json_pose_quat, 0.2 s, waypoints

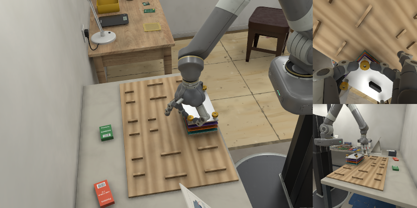R 498 108 99, 0 0 -100, 72 -70 0, 27, tips 0 -28 157, 30 99 175, 0 23 160, -30 98 175. Base. Camera 560 1026 966, 6 -76 -65, -100 -2 -7
{"arm": {"position": [0.498, 0.108, 0.099], "rotation": [0.000, 0.921, 0.390, 0.001], "gripper": 0.027, "thumb": [0.000, -0.028, 0.157], "index": [0.030, 0.099, 0.175], "middle": [0.000, 0.023, 0.160], "ring": [-0.030, 0.098, 0.175]}, "base": [0.000, 0.000, 0.000]}

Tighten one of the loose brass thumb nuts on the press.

{"arm": {"rotation": [0.000, 0.920, 0.391, 0.001], "gripper": 0.032, "index": [0.030, 0.115, 0.165], "middle": [0.000, 0.027, 0.159], "ring": [-0.030, 0.115, 0.165]}}
